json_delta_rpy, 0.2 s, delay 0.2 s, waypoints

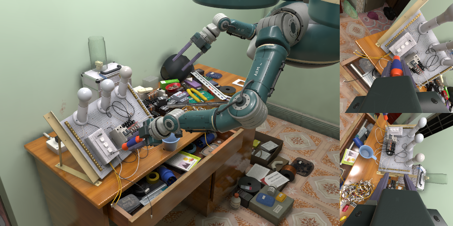R 439 96 431, 43 57 -69, 75 19 63, 42. L 350 458 273, 74 12 -66, 62 -48 62, 25. Camera -317 1025 909, 56 -65 -51, -75 -66 0

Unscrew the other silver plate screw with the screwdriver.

{"right": {"position": {"x": 0.7, "y": 0.0, "z": 0.1}}, "left": {"position": {"x": 0.6, "y": -1.0, "z": -1.1}, "rotation": {"roll": -41.8, "pitch": 5.7, "yaw": 37.4}, "grip": 0.00}}
